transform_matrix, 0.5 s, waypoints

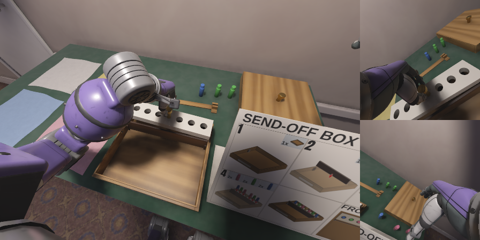R 447 -208 1143, 0 0 -100, 100 0 0, 96, tips 15 -12 123, 21 106 124, 4 106 125, -13 107 122. L 431 152 911, 0 0 -100, -100 -1 0, 16, tips 15 -29 124, 24 -62 126, 6 -58 125, -10 -43 56. Base. Head 18 55. Camera 166 22 1265, 54 18 -82, 31 -95 0
right matrix: 0.000 1.000 0.000 0.447 1.000 0.000 0.004 -0.208 0.004 0.000 -1.000 1.143; gripper: 0.096; thumb: 0.015 -0.012 0.123; index: 0.021 0.106 0.124; middle: 0.004 0.106 0.125; ring: -0.013 0.107 0.122
left matrix: 0.006 -1.000 0.002 0.431 -1.000 -0.006 0.003 0.152 -0.003 -0.002 -1.000 0.911; gripper: 0.016; thumb: 0.015 -0.029 0.124; index: 0.024 -0.062 0.126; middle: 0.006 -0.058 0.125; ring: -0.010 -0.043 0.056
base: 0.000 0.000 0.000
head: 0.315 0.962

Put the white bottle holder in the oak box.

right matrix: 0.000 1.000 -0.002 0.447 1.000 0.000 0.003 -0.208 0.003 -0.002 -1.000 1.143
left matrix: 0.028 -0.999 0.019 0.431 -1.000 -0.028 -0.006 0.156 0.006 -0.018 -1.000 0.908; gripper: 0.001; thumb: 0.018 -0.053 0.116; index: 0.021 -0.047 0.121; middle: 0.006 -0.050 0.122; ring: -0.010 -0.042 0.056
